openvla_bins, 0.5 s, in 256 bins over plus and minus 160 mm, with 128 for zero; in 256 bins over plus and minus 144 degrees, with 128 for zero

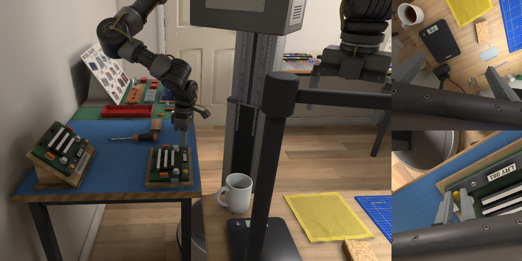R -42 43 1058, -2 88 47, -20 46 -87, 14. L 295 -41 572, -2 88 47, 81 29 -51, 110. Camera 590, 2 -88 -47

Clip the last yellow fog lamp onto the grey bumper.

129 131 130 128 128 128 0 128 128 128 128 128 128 255
